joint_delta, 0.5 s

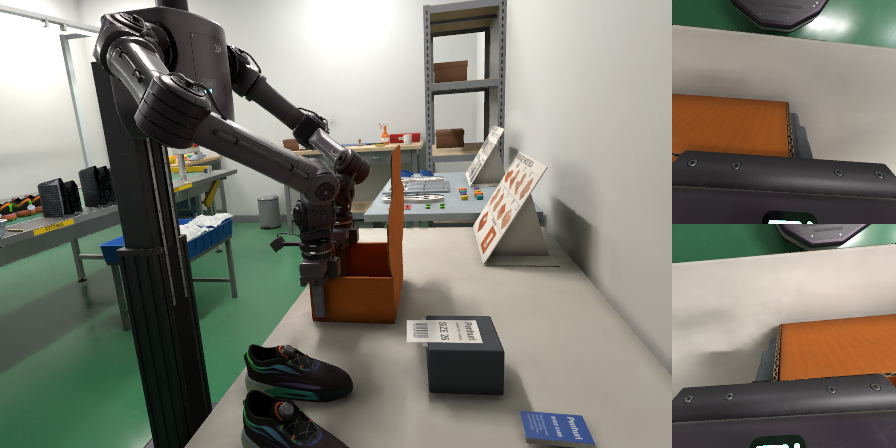R joints 56 41 -95 85 -59 -23 128, 419 -200 827, 0 0 -100, -1 100 0, 9. L joints 45 18 -78 73 -71 -38 134, 413 50 827, -1 1 -100, -1 100 1, 9. Torso joints 884. Base. Camera 674 -1042 1224, -23 94 -23, 97 23 -7

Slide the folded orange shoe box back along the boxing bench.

R518485511410498548443531 L541416489361525535447531 B500500500
